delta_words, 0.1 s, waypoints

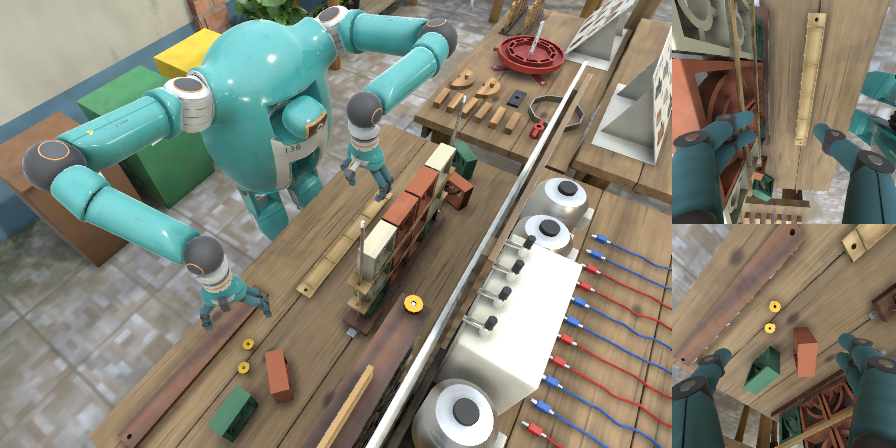R -246 832 369, 5 100 -8, 96 -3 26, 118, tips 0 -69 146, 12 67 147, -12 67 147. L 57 718 657, 6 100 2, -82 3 57, 65, tips 0 42 145, 12 -41 146, -12 -41 146. Base. Camera 1049, -2 80 60, 100 3 0

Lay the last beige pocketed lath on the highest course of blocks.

R down 1 close 1t500500500i500500500m500500500 L left 30 down 131 away 40 tipaway 2 tipright 1 open 1t500501500i500500500m500500500 B500500500
